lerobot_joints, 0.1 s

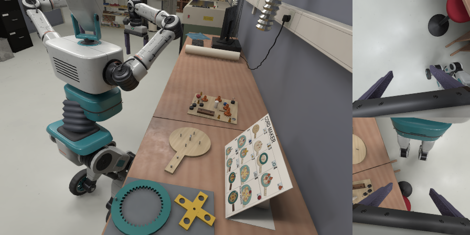R joints 124 12 -90 90 -56 97 -100, 373 1 321, 0 0 -100, 0 100 0, 128. L joints -11 121 20 91 120 -95 11, 396 465 296, 0 0 -100, 0 -100 0, 128. Torso joints 247. Base. Camera -488 -823 730, 70 41 -59, 55 -83 8
{"right_j1.pos": 124.2, "right_j2.pos": 12.5, "right_j3.pos": -90.2, "right_j4.pos": 90.3, "right_j5.pos": -56.4, "right_j6.pos": 96.5, "right_j7.pos": -100.2, "right_grip.pos": 100, "left_j1.pos": -11.2, "left_j2.pos": 120.6, "left_j3.pos": 19.6, "left_j4.pos": 91.2, "left_j5.pos": 120.2, "left_j6.pos": -95.2, "left_j7.pos": 10.9, "left_grip.pos": 100, "t1.pos": 247.5, "forward.pos": 0.0, "left.pos": 0.0, "turn_left.pos": 0.0}

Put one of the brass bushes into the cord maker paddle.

{"right_j1.pos": 124.2, "right_j2.pos": 12.5, "right_j3.pos": -90.3, "right_j4.pos": 90.4, "right_j5.pos": -56.4, "right_j6.pos": 96.5, "right_j7.pos": -100.2, "right_grip.pos": 100, "left_j1.pos": -11.2, "left_j2.pos": 120.5, "left_j3.pos": 19.6, "left_j4.pos": 91.3, "left_j5.pos": 120.2, "left_j6.pos": -95.1, "left_j7.pos": 11.0, "left_grip.pos": 100, "t1.pos": 247.5, "forward.pos": 0.2, "left.pos": 0.0, "turn_left.pos": -1.3}
